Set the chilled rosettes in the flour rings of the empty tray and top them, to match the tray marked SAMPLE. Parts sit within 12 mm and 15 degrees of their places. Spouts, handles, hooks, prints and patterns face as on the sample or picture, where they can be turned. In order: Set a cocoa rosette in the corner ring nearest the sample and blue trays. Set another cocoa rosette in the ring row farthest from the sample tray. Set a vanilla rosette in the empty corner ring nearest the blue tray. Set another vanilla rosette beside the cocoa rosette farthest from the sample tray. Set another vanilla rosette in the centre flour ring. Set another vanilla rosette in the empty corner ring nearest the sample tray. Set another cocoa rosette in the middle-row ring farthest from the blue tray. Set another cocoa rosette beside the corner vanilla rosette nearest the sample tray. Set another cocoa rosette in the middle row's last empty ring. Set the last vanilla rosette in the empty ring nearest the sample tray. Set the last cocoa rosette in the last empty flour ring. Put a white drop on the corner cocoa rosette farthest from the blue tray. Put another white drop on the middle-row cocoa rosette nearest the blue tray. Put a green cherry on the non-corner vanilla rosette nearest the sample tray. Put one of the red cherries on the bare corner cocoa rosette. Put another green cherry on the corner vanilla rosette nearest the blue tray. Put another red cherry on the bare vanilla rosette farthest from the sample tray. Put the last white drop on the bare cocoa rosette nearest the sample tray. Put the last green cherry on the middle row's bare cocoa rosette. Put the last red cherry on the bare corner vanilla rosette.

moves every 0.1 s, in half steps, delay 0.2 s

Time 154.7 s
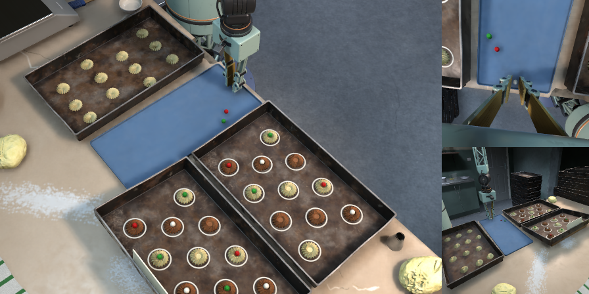C557 R512803507500600500436500577015e509601521

hold
R501484498
R503468490500498500500
R506452473500496500500
R513448452500492500500
R521452425500488500500
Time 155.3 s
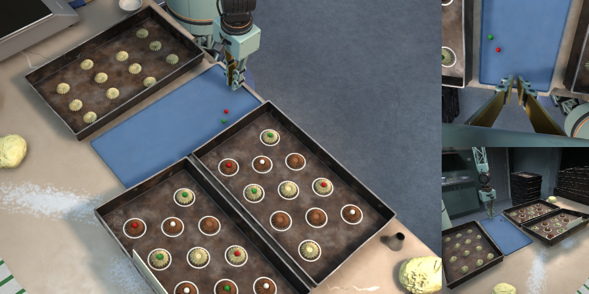C557 R512799506500600500435500576013e509598524

R526462408500484500500
R529478392500482500500
R527486389500482500500
R530494388498484499500
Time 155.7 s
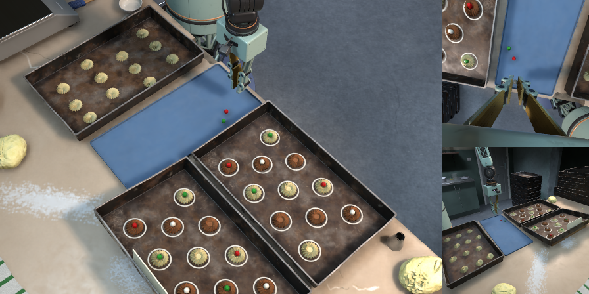C557 R516789490500600501428499570013e510594528

R530498388496484499500
R529502390496482499500
R529500390496482499500
R529502390496482499500
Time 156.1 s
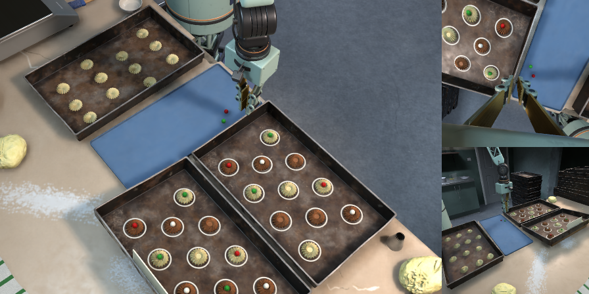C557 R522787467500600502420498560013e512601521

R532502388494482498500
R530502388494482498500
R529502390494482498500
R529504390494482498500
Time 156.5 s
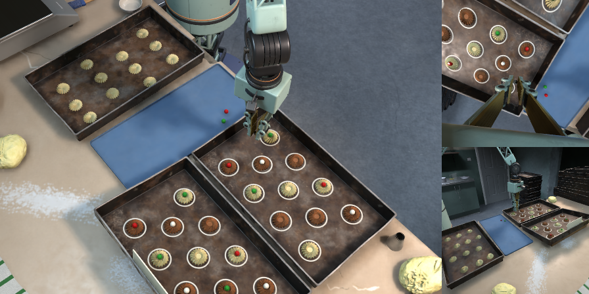C557 R528787444499600502413498549013e515611513

R530504388494482498500
R530506388496482499500
R529510390496484499500
R528516394494484498500
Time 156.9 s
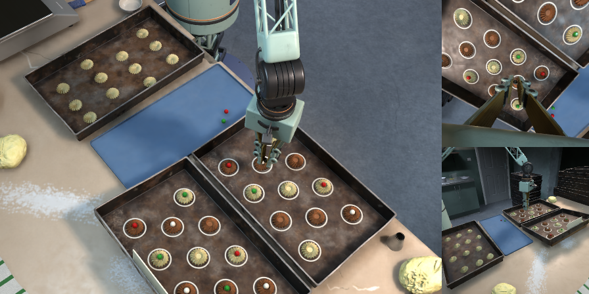C557 R534787422499600502407499537013e518624503

R526522399494484498500
R523528411494486498500
R521536425494488498500
R514538448494492498500
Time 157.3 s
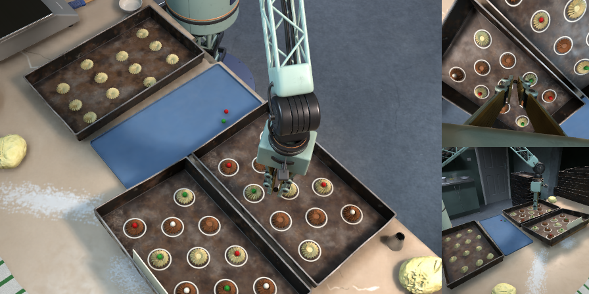C557 R540790401499600503404499526013e520642493

R509538465494494498500
R503532482
R502524492
R501514498
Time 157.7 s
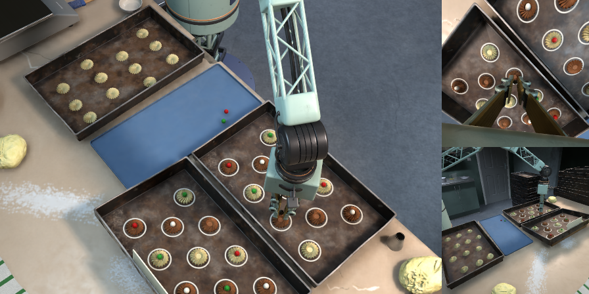C557 R542796391499600502402499521013e522651489

R500510500
R500506500
R500502500
hold
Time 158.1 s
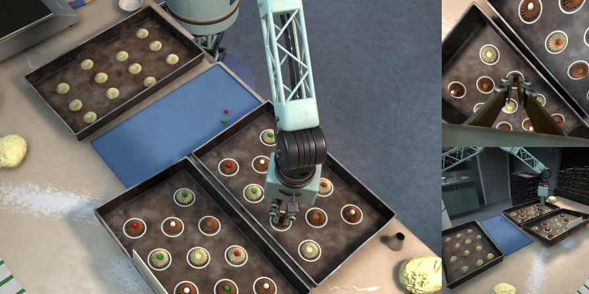C557 R543800390500600501402500521013e522653488

hold
R500500500500500500507
hold
hold
hold
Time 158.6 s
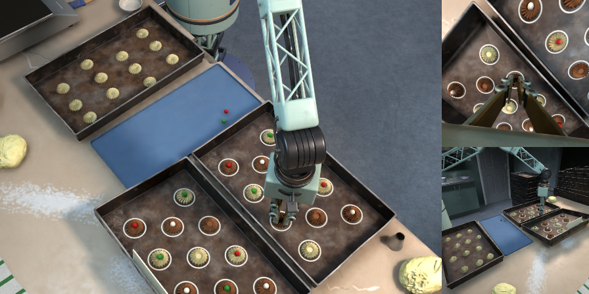C557 R543800390500600500402500521014e522653488

hold
hold
R497484503
R495468511500496500500
R484454533498492499500
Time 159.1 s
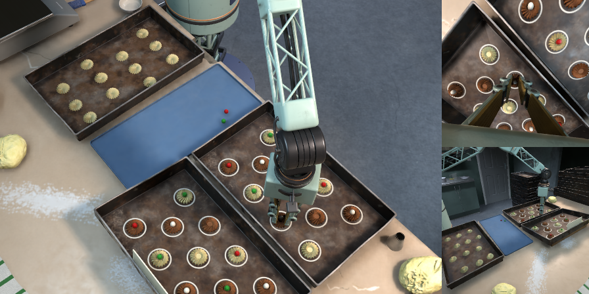C557 R543800390500600501402500521020e522652488

R474452557500486500503
R460460584502480501500
R454470597502476501500
R449482606502476501500
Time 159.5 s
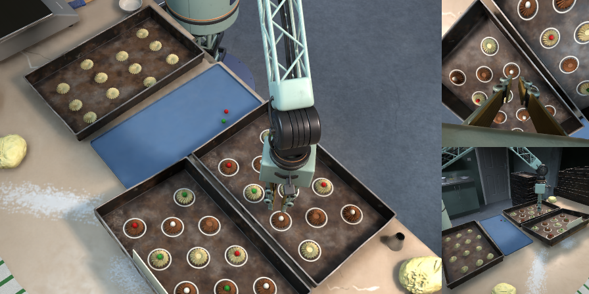C557 R539791398500600499401500513023e520642493

R449488608504474501500
R450494608506474502500
R449498608506474502500
R449498608506474502500
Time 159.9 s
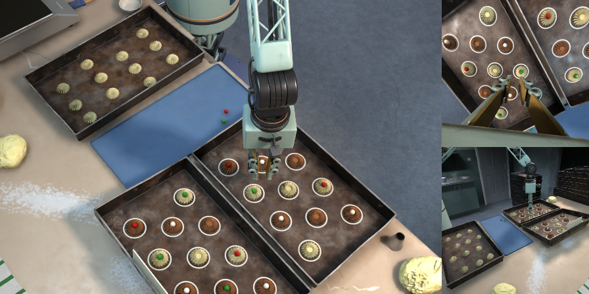C557 R528788420501600498400501495023e514622503

R449500608506474502500
R450502608506474502500
R449502608506474502500
R449500606506474502500
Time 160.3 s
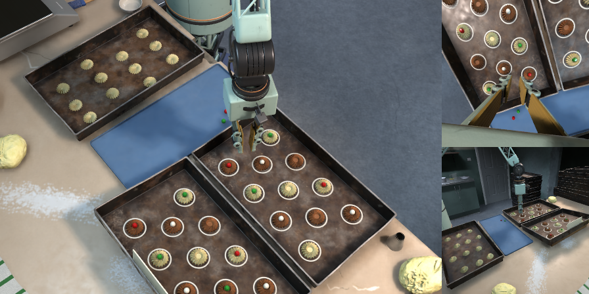C557 R518788442501600498403500477023e508610512

R452502603505476504500
R458508592503478503500
R464516577504482501500
R477530549506488502500
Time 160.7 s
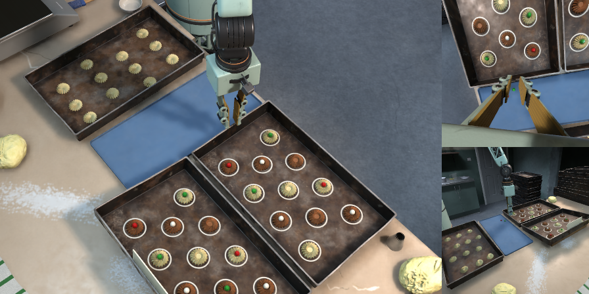C557 R508788463500600498408500460023e503600520

R488540526506494502500
R495538509
R497528503
R500514500
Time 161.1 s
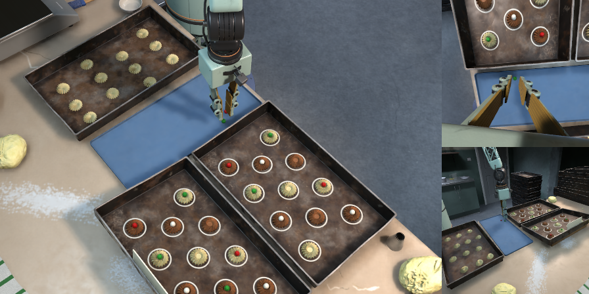C557 R504794472500600499412500453023e500600520

R500508500
R500504500
hold
hold
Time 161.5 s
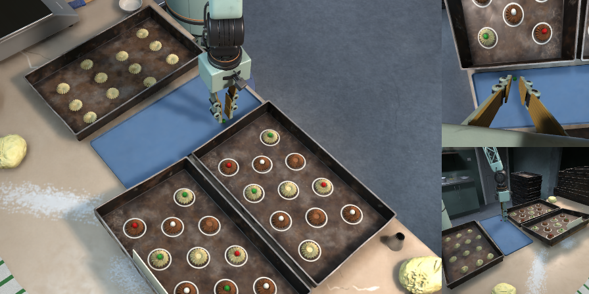C557 R504797473500600500412500453023e500603517

hold
R500514500
R502526501
R502528501
R502518501
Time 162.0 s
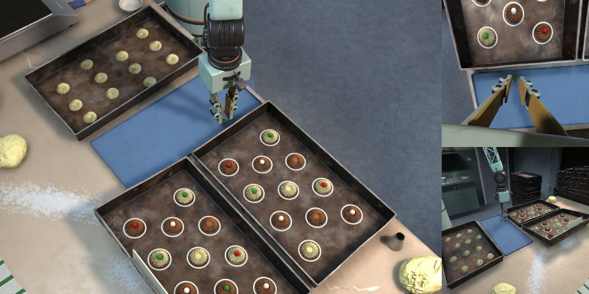C557 R504799473500600500412500453023e500604517

R499510502
hold
R500500500
R500498500500498500489
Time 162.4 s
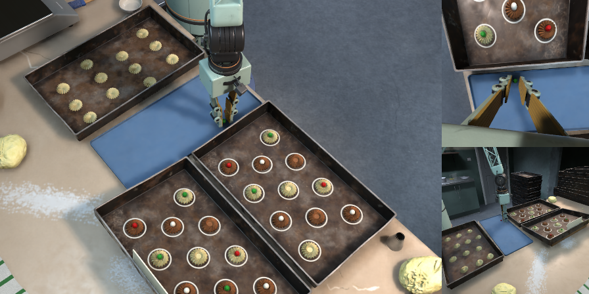C557 R504803473500600500412500453023e500607514

hold
R500500500500500500500
hold
hold
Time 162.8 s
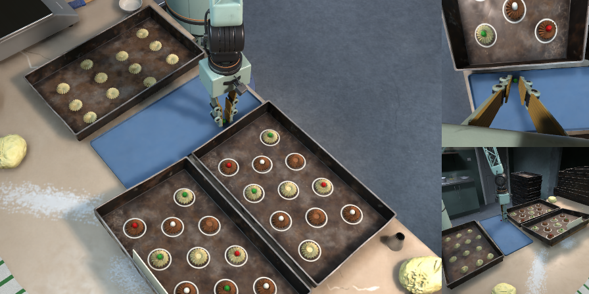C557 R504802473500600500412500453013e500607514

hold
R500486500
R502468499
R506442494
R514428481
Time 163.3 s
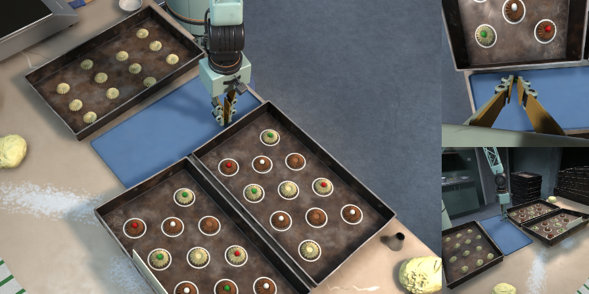C557 R504800473500600500412500453013e500605516

R531430459
R550444438
R564470421
R570490413
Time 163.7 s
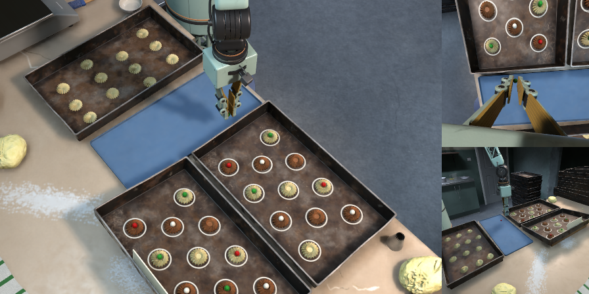C557 R508787467500600500412500453013e502599522

R573502409
R573504409
R571500411
R572502409
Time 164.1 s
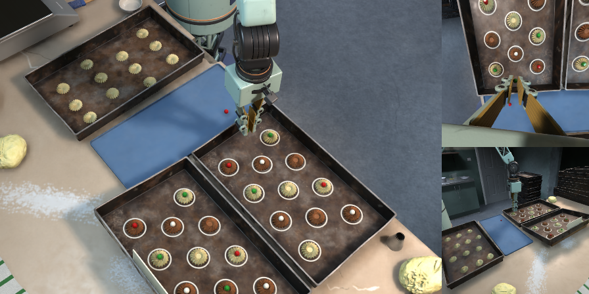C557 R524784448499600502412500453013e512606517

R573502409
R573502409
R572502409
R572506409
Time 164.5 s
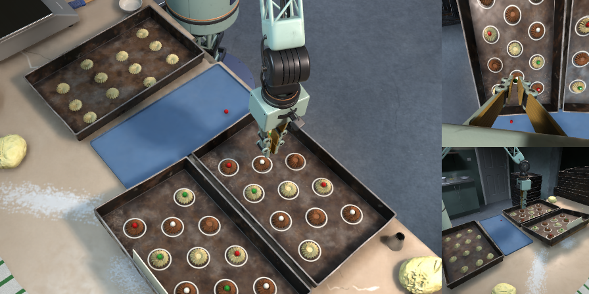C557 R537784431499600502412500453013e518614511

R573510409
R573514409
R570520413
R564528419
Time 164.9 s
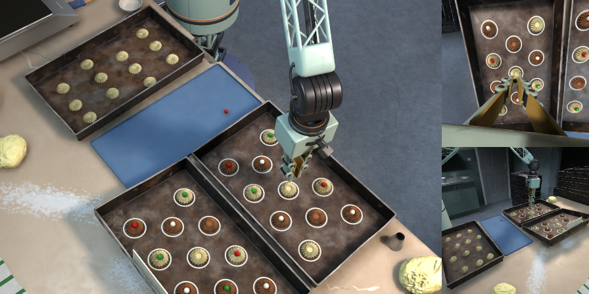C557 R552785413499600502412500453013e526627503

R556538431
R544546444
R528548463
R518542476
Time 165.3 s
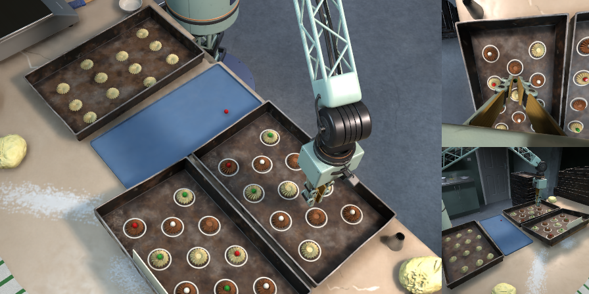C557 R564791398499600502412500453013e534645495

R510532488
R504524495
R501516498
R500508500
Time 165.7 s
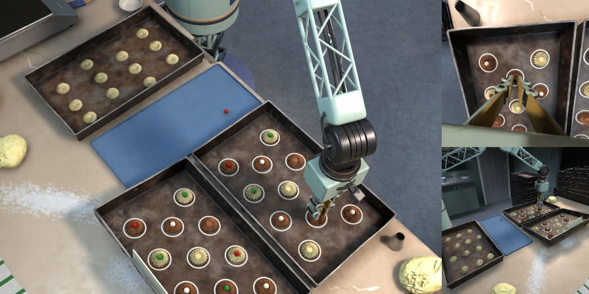C557 R567799394499600501412500453013e536656491

hold
hold
hold
R500500500500500500507
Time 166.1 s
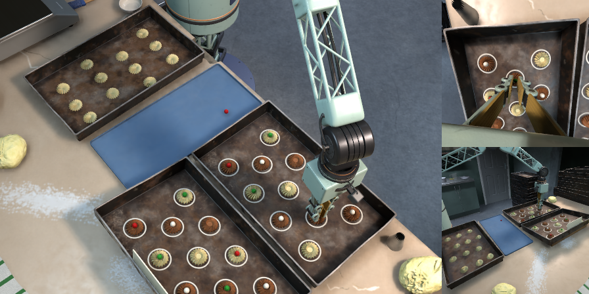C557 R567800394500600500412500453013e536656491

hold
hold
hold
hold
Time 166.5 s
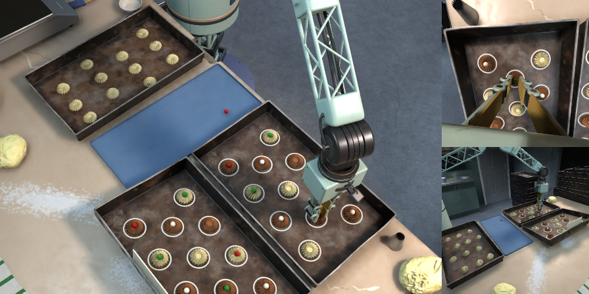C557 R567800394500600500412500453020e536656491

hold
R497486503
R493472508
R482456526
R470456545500500500503
R454460568
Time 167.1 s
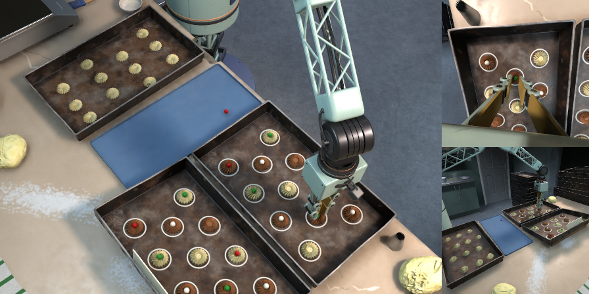C557 R566795396500600500412500453020e535650493

R444468581
R438480588
R435486589
R437492592
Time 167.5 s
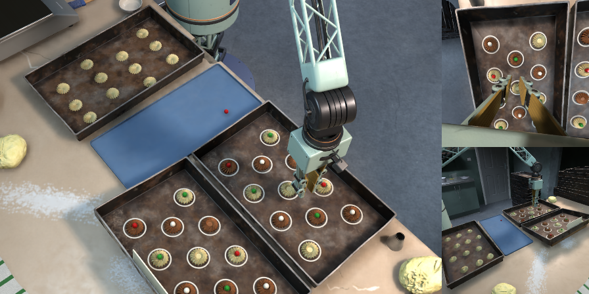C557 R555789411501600498412500453023e529631501

R437496592
R437498592
R437500592
R437502592
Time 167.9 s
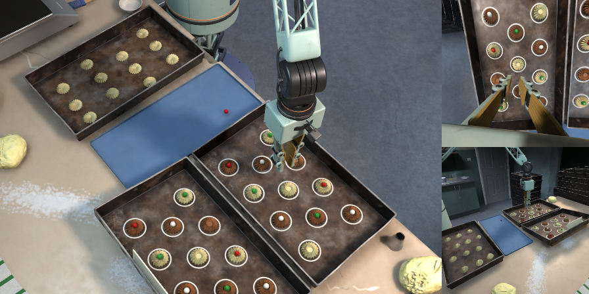C557 R542788430501600498412500453023e522616510

R435502591
R435500591
R437500592
R437500592
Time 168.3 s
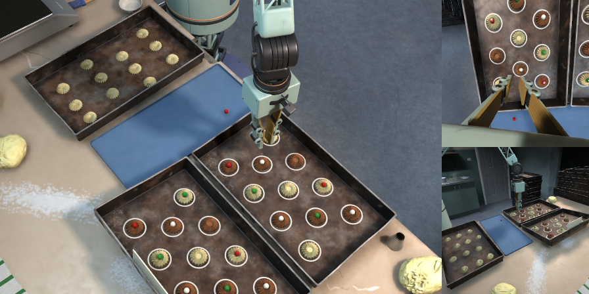C557 R529788449501600498412500453023e515606517

R437502590
R440506588
R442510583
R449518572
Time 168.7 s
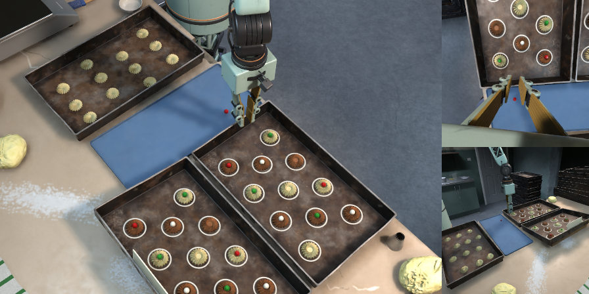C557 R516788467501600498412500453023e507599523

R459524561
R473528542
R482530526
R490526514
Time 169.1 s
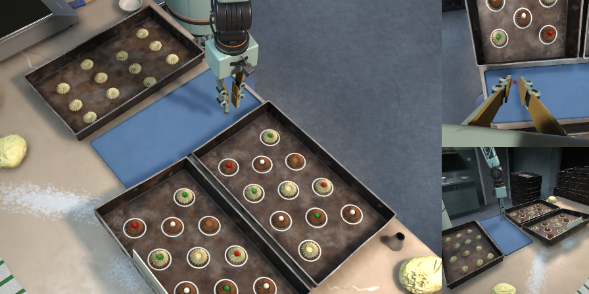C557 R507792480501600499412500453023e502597523

R496522507
R499514502
R501508498
hold
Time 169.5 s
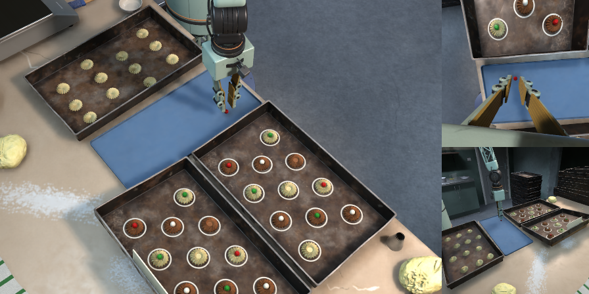C557 R506797482500600500412500453023e502600521

R500500500
hold
hold
R500514500
R500526500
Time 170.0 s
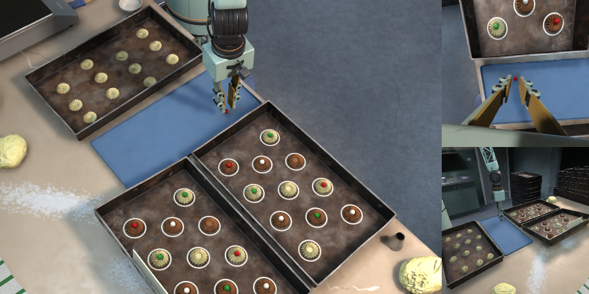C557 R506797482500600500412500453023e502601520

R500530500
R500520500
R500510500
hold
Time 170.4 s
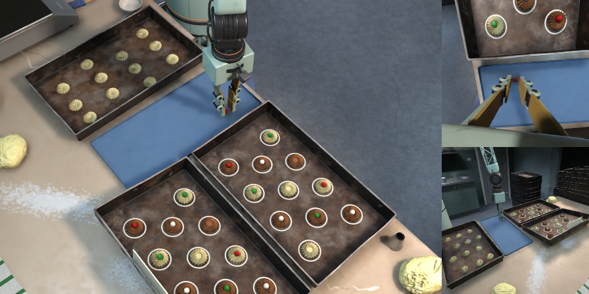C557 R506802482500600500412500453023e502605516

hold
R500498500500500500489
R500500500
hold
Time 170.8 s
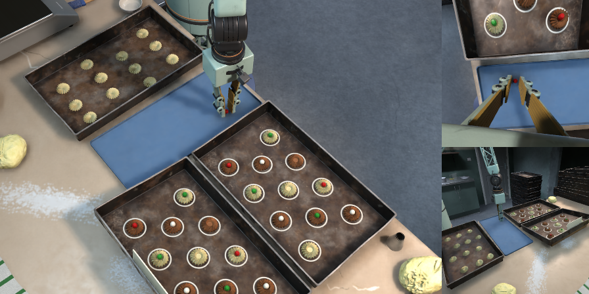C557 R506803482500600500412500453023e503605516

hold
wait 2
R501484498
R501466496
R507442485
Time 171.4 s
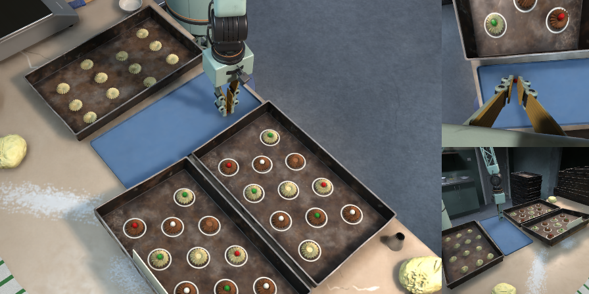C557 R506803482500600500412500453013e503605516

R516432469
R529442438
R543466413
R551488394
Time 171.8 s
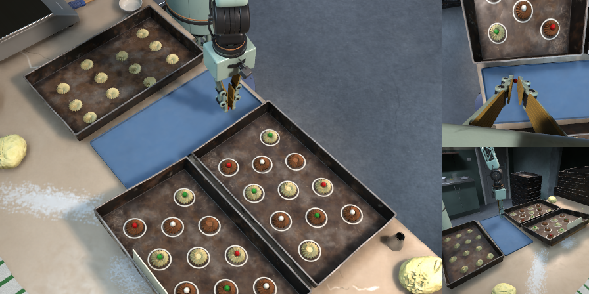C557 R508790478500600500412500453013e503597524

R553498393
R551502392
R552504390
R553502393
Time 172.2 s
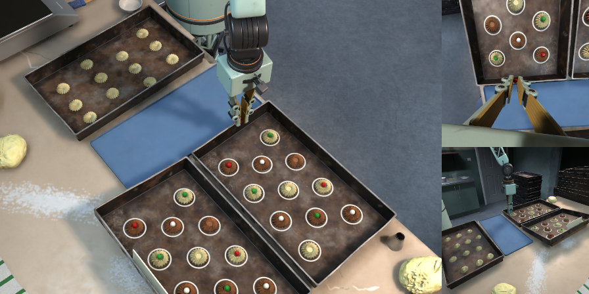C557 R518787457499600502412500453013e509605517

R553502393
R551502392
R553504393
R553504393
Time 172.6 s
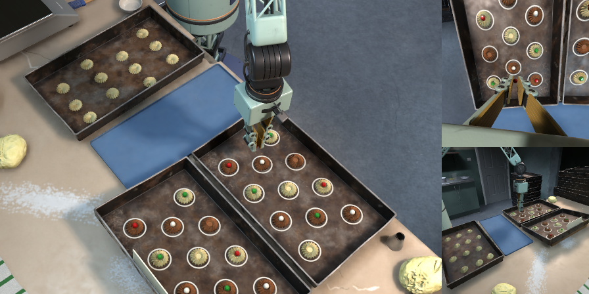C557 R527787437499600502412500453013e514613511

R552504390
R552504390
R554504391
R553506393
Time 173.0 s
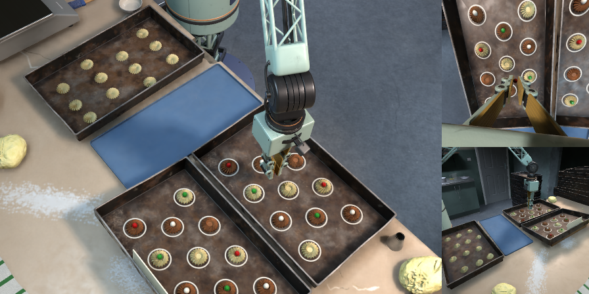C557 R539787413499600502412500453013e521631499

R551508392
R548514396
R547520399
R544530409
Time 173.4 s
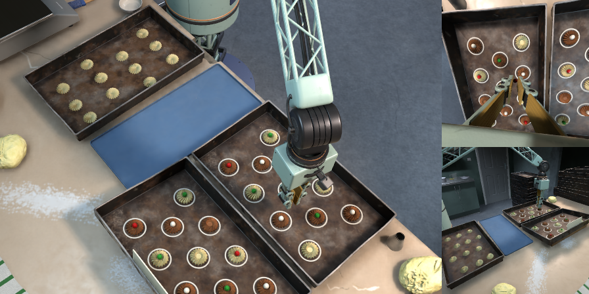C557 R549787394499600503412500453013e525646492

R538536422
R528542442
R519542460
R511536476
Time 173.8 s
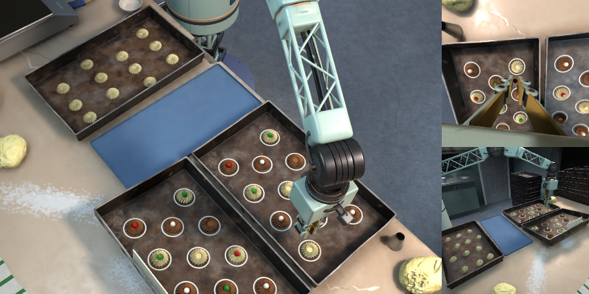C557 R558793374499600502412500453013e531679481

R506528487
R502518494
R501512496
hold
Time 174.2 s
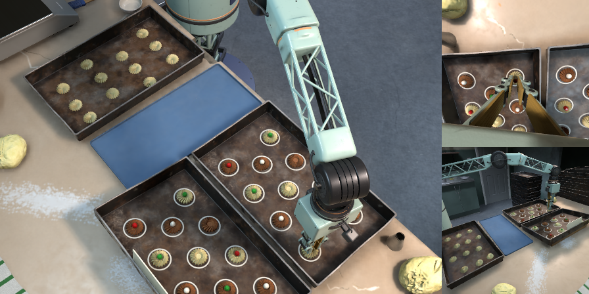C557 R560799370500600501412500453013e531687480

hold
R500500500498500499500
hold
hold
